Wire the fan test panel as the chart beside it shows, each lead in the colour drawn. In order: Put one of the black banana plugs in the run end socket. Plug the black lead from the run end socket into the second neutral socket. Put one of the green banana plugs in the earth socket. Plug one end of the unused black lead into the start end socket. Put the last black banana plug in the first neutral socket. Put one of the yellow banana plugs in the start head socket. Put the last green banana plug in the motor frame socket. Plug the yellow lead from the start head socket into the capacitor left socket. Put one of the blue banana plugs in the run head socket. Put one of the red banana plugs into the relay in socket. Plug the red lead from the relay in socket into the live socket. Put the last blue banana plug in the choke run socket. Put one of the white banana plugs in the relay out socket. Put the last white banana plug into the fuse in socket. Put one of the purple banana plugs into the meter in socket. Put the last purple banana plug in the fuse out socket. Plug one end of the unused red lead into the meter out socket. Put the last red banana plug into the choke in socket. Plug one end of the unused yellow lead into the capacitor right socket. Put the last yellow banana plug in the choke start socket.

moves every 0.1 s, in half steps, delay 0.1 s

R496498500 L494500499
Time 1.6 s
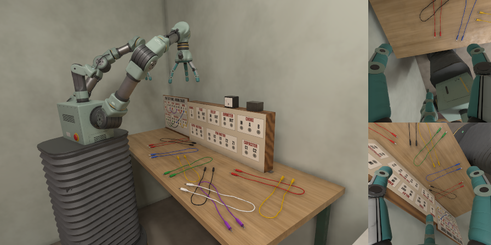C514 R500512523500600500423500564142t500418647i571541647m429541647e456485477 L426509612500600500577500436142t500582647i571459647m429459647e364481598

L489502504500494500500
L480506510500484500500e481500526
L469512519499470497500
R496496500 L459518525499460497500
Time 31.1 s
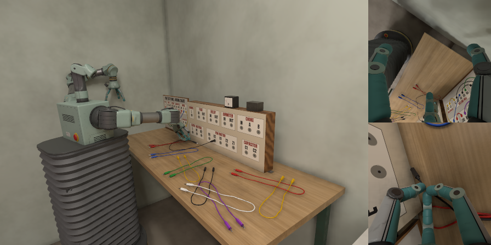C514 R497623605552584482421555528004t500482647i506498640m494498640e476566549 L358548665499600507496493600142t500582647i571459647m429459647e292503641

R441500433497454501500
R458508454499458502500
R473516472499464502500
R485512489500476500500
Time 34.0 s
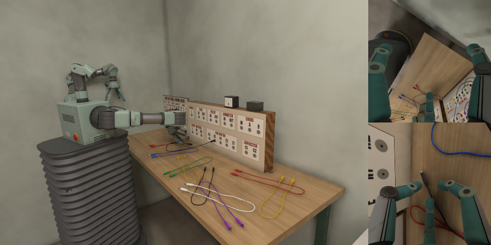C514 R492620594562578499422562501035t500475646i522513647m478513647e485565532 L358548665499600507496493600142t500582647i571459647m429459647e292503641

hold
hold
R497496507500510500500t500504500i495497499m504498499
R499496513500522500500t500505500m505497499
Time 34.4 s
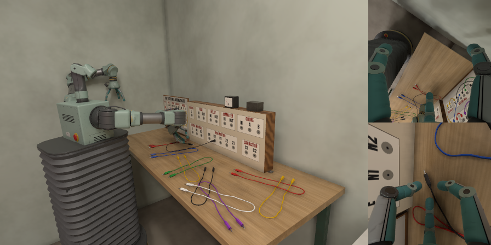C514 R493619594563577499423563501035t500475646i522513647m478513647e485564532 L358548665499600507496493600142t500582647i571459647m429459647e292503641

R502498519500536500500i495497499m505497500
R502498523500544500500t500505500i496497500m504498500
R504496524500548500500t500503499i496498499m503498499
R502496523500548500500t500513494i484490491m516491491
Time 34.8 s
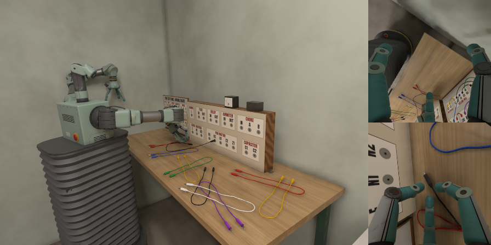C514 R494619596562578487424563516022t500481646i516509647m484509646e483562539 L358548665499600507496493600142t500582647i571459647m429459647e292503641

R501496521500546500500t500505498i494496497m506496497
R499498517501538498500t500511495i486492492m514492492
R499496511499526497500t500496502i503502503m497502503
R497496507t500493504i508505505m492505505
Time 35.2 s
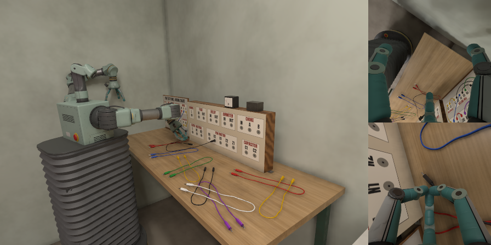C514 R495619599557578472430563534000t500490642i506503641m494503641e478558548 L358548665499600507496493600142t500582647i571459647m429459647e292503641

Rt500493504
hold
R496498503500500500500
hold
R506504496
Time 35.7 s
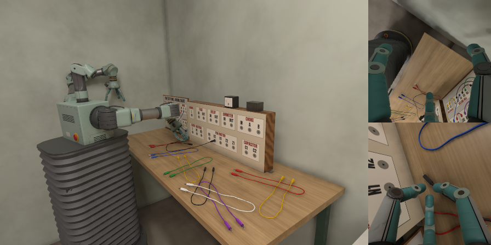C514 R495619599556577470432564537017t500483647i514508646m485508646e476558551 L358548665499600507496493600142t500582647i571459647m429459647e292503641

R522514486499498502500e514528476
R528524482e515540467
R522530486e510538478
R509532495500500500500e502532490
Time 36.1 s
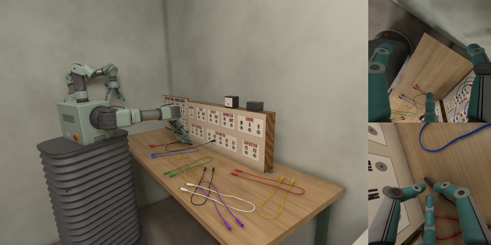C514 R498621597555578470431563536018t500483647i514508647m485508646e478561548 L358548665499600507496493600142t500582647i571459647m429459647e292503641

R499534502e498532495
R496528503
hold
R496512498i500504501
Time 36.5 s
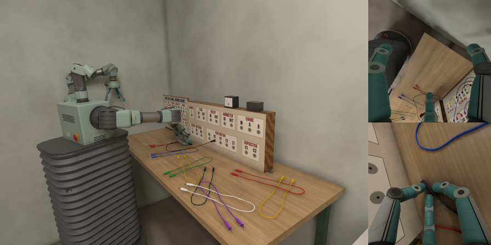C514 R499626596555578471431563537016t500483647i515505646m486506645e478565547 L358547665499600507496493600142t500582647i571459647m429459647e292503641

Ri501506502m498505503
Rm497506503
Ri502508503m497507504
Ri488498498m512496497
Ri481493488m519493488
Ri483494489m517494489
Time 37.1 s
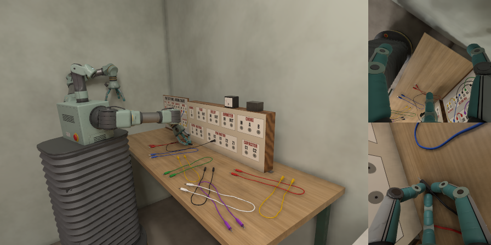C514 R499627596556578471431563537012t500483647i513503645m488503645e478566547 L358547665499600507496493600142t500582647i571459647m429459647e292503641

Ri489499493m511498492
R497500501m511500494
Ri490501495m510500494
Rm510500495
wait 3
R497492501
R497484501500498500500
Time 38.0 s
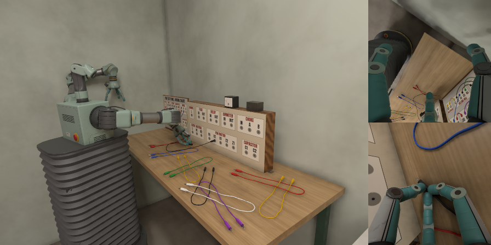C514 R499628596556578470431563536006t500483647i508500642m492500642e478566547 L358547665499600507496493600142t500582647i571459647m429459647e292503641

R496470500500490500500
R490460498500478500500
R478452490502466501500
R465448479501458503500
